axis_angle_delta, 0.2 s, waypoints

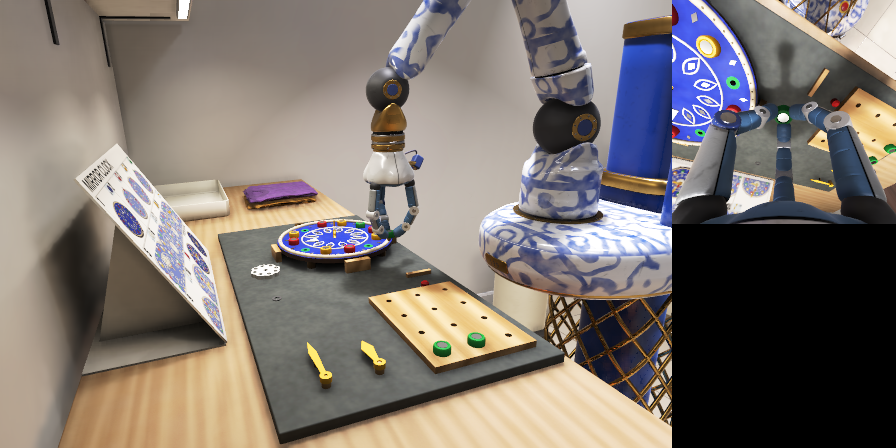R 396 -61 918, 0 1 -100, 6 100 1, 15, tips 0 -16 146, 13 8 145, -13 7 146. Base. Camera 741 656 1176, -30 -91 -29, -94 33 -4

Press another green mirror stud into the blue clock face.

position: 0.9 -6.8 -0.7; rotation: -0.95 -0.29 -0.15 0.7; gripper: 0.1; thumb: 0.0 1.8 -0.9; index: -2.1 -1.2 -1.5; middle: 2.2 -1.3 -1.5
base: 0.0 0.0 0.0
